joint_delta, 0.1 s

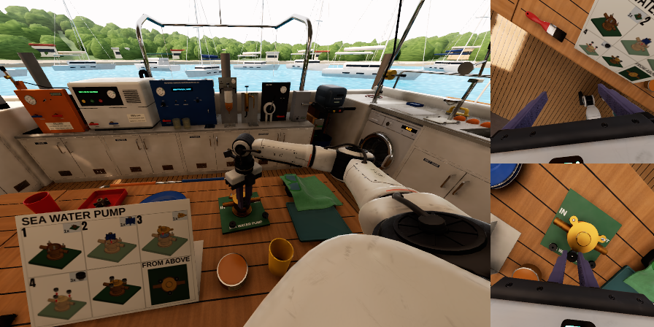R joints 58 65 -60 95 -103 92 -143, 457 -396 107, 0 0 -100, -17 -99 0, 25. L joints 116 49 -100 95 -72 98 -134, 469 260 310, 0 0 -100, 0 -100 0, 128. Torso joints 365. Base. Head -46 33. Camera 132 -64 595, 58 -61 -54, -72 -69 0

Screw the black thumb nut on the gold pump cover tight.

R499500501500500500520475
